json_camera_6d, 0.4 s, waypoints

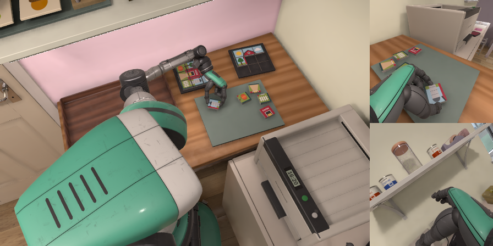R 416 298 623, 58 -65 49, 79 30 -53, 96, tips 15 -12 123, 21 106 124, 4 106 125, -13 107 122, -28 104 102. L 130 -90 1267, -10 91 41, -96 -20 21, 28, tips 15 -16 124, 15 -73 125, 6 -45 63, -10 -43 56, -22 -42 51. Base. Camera 1096, -7 -49 -87
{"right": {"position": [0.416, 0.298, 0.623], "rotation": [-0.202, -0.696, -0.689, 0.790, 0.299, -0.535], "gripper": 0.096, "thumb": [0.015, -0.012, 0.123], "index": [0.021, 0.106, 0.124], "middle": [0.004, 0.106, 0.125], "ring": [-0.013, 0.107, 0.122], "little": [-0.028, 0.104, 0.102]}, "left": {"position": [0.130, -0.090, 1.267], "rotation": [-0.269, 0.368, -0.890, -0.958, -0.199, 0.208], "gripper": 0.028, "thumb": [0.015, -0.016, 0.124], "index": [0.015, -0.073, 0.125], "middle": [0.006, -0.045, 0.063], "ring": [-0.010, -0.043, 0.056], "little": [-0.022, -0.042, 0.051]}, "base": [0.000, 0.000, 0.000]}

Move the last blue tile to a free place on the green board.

{"right": {"position": [0.416, 0.298, 0.623], "rotation": [-0.199, -0.697, -0.689, 0.791, 0.301, -0.533], "gripper": 0.096, "thumb": [0.015, -0.012, 0.123], "index": [0.021, 0.106, 0.124], "middle": [0.004, 0.106, 0.125], "ring": [-0.013, 0.107, 0.122], "little": [-0.028, 0.104, 0.102]}, "left": {"position": [0.126, -0.088, 1.274], "rotation": [-0.279, 0.368, -0.887, -0.952, -0.224, 0.207], "gripper": 0.013, "thumb": [0.016, -0.030, 0.122], "index": [0.017, -0.060, 0.122], "middle": [0.006, -0.045, 0.063], "ring": [-0.010, -0.044, 0.056], "little": [-0.021, -0.041, 0.052]}, "base": [0.000, 0.000, 0.000]}
